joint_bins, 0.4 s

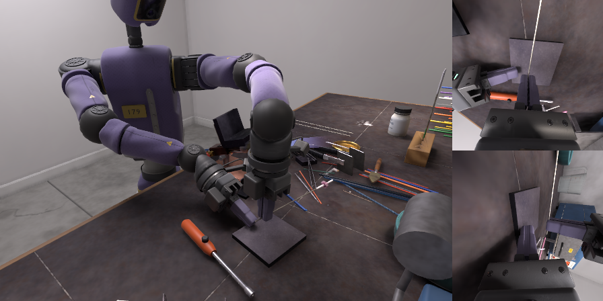R joints 81 -18 -104 57 14 -36 -12, 458 244 23, 68 58 -45, 31 33 89, 0. L joints 110 34 -120 48 114 -82 129, 482 268 57, -4 -1 -100, 86 50 -4, 1. Torso joints 260. Camera 870 166 370, -90 8 -43, 10 99 -3

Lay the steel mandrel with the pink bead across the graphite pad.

127 127 128 125 128 129 128 0 124 107 137 113 128 107 84 1 128
